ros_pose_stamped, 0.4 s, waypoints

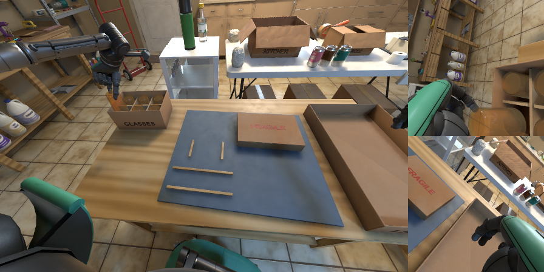R 502 -326 205, 0 0 -100, 93 37 0, 60, tips 15 9 124, 23 84 125, 7 85 125, -10 40 66, -21 39 60. L 504 559 166, -38 18 -91, -46 -89 2, 29, tips 15 -15 124, 15 -74 125, 6 -45 62, -10 -43 56, -22 -42 51. Base. Head 20 40. Camera 152 29 474, 60 26 -75, 34 -94 -6
right_pose: {position: {x: 0.5017, y: -0.3259, z: 0.2047}, orientation: {x: -0.560, y: -0.828, z: 0.001, w: 0.002}}
right_gripper: {position: 0.0599}
right_thumb: {thumb_x: 0.0150, thumb_y: 0.0094, thumb_z: 0.1243}
right_index: {index_x: 0.0233, index_y: 0.0840, index_z: 0.1251}
right_middle: {middle_x: 0.0065, middle_y: 0.0845, middle_z: 0.1255}
right_ring: {ring_x: -0.0098, ring_y: 0.0403, ring_z: 0.0661}
right_little: {little_x: -0.0214, little_y: 0.0391, little_z: 0.0598}
left_pose: {position: {x: 0.5036, y: 0.5585, z: 0.1658}, orientation: {x: -0.948, y: 0.234, z: 0.212, w: 0.044}}
left_gripper: {position: 0.0291}
left_thumb: {thumb_x: 0.0150, thumb_y: -0.0155, thumb_z: 0.1244}
left_index: {index_x: 0.0152, index_y: -0.0743, index_z: 0.1254}
left_middle: {middle_x: 0.0063, middle_y: -0.0449, middle_z: 0.0624}
left_ring: {ring_x: -0.0105, ring_y: -0.0431, ring_z: 0.0556}
left_little: {little_x: -0.0220, little_y: -0.0416, little_z: 0.0509}
base: {forward: 0.0000, left: 0.0000, turn_left: 0.000}
head: {pan: 0.348, tilt: 0.698}

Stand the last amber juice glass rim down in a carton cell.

right_pose: {position: {x: 0.5017, y: -0.3261, z: 0.2049}, orientation: {x: -0.560, y: -0.828, z: 0.000, w: 0.002}}
right_gripper: {position: 0.0602}
right_thumb: {thumb_x: 0.0148, thumb_y: 0.0092, thumb_z: 0.1243}
right_index: {index_x: 0.0234, index_y: 0.0838, index_z: 0.1251}
right_middle: {middle_x: 0.0066, middle_y: 0.0845, middle_z: 0.1255}
right_ring: {ring_x: -0.0097, ring_y: 0.0404, ring_z: 0.0666}
right_little: {little_x: -0.0210, little_y: 0.0393, little_z: 0.0603}
left_pose: {position: {x: 0.5035, y: 0.5590, z: 0.1101}, orientation: {x: -0.948, y: 0.234, z: 0.211, w: 0.044}}
left_gripper: {position: 0.0140}
left_thumb: {thumb_x: 0.0152, thumb_y: -0.0264, thumb_z: 0.1231}
left_index: {index_x: 0.0162, index_y: -0.0638, index_z: 0.1243}
left_ring: {ring_x: -0.0103, ring_y: -0.0426, ring_z: 0.0557}
left_little: {little_x: -0.0214, little_y: -0.0409, little_z: 0.0511}
